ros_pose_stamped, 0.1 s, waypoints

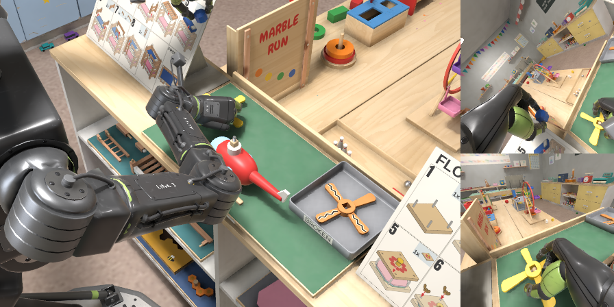R 514 182 42, 38 54 -75, 82 -57 1, 37, tips 15 10 125, 15 81 125, 7 43 74, -10 40 66, -21 39 60. L 507 265 274, 34 4 -94, -89 33 -31, 13, tips 15 -27 124, 15 -65 126, 6 -45 63, -10 -43 56, -22 -41 51. Base. Camera 17 -716 994, 34 59 -73, 87 -50 0
right_pose: {position: {x: 0.5144, y: 0.1816, z: 0.0425}, orientation: {x: -0.828, y: -0.437, z: -0.314, w: 0.158}}
right_gripper: {position: 0.0370}
right_thumb: {thumb_x: 0.0149, thumb_y: 0.0100, thumb_z: 0.1246}
right_index: {index_x: 0.0153, index_y: 0.0809, index_z: 0.1253}
right_middle: {middle_x: 0.0065, middle_y: 0.0432, middle_z: 0.0738}
right_ring: {ring_x: -0.0098, ring_y: 0.0399, ring_z: 0.0658}
right_little: {little_x: -0.0210, little_y: 0.0391, little_z: 0.0596}
left_pose: {position: {x: 0.5070, y: 0.2655, z: 0.2739}, orientation: {x: -0.571, y: 0.803, z: -0.084, w: 0.150}}
left_gripper: {position: 0.0125}
left_thumb: {thumb_x: 0.0151, thumb_y: -0.0274, thumb_z: 0.1245}
left_index: {index_x: 0.0149, index_y: -0.0652, index_z: 0.1257}
left_middle: {middle_x: 0.0065, middle_y: -0.0447, middle_z: 0.0629}
left_ring: {ring_x: -0.0104, ring_y: -0.0433, ring_z: 0.0559}
left_little: {little_x: -0.0220, little_y: -0.0414, little_z: 0.0509}
base: {forward: 0.0000, left: 0.0000, turn_left: 0.000}

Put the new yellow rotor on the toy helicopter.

right_pose: {position: {x: 0.5148, y: 0.1817, z: 0.0387}, orientation: {x: -0.828, y: -0.440, z: -0.308, w: 0.161}}
right_gripper: {position: 0.0341}
right_thumb: {thumb_x: 0.0149, thumb_y: 0.0142, thumb_z: 0.1236}
right_index: {index_x: 0.0153, index_y: 0.0755, index_z: 0.1248}
right_ring: {ring_x: -0.0099, ring_y: 0.0398, ring_z: 0.0657}
right_little: {little_x: -0.0209, little_y: 0.0394, little_z: 0.0587}
left_pose: {position: {x: 0.5070, y: 0.2657, z: 0.2735}, orientation: {x: -0.575, y: 0.801, z: -0.083, w: 0.147}}
left_gripper: {position: 0.0000}
left_thumb: {thumb_x: 0.0156, thumb_y: -0.0364, thumb_z: 0.1222}
left_index: {index_x: 0.0160, index_y: -0.0551, index_z: 0.1226}
left_middle: {middle_x: 0.0064, middle_y: -0.0446, middle_z: 0.0631}
left_ring: {ring_x: -0.0098, ring_y: -0.0424, ring_z: 0.0558}
left_little: {little_x: -0.0211, little_y: -0.0404, little_z: 0.0520}
base: {forward: -0.0001, left: 0.0000, turn_left: 0.000}
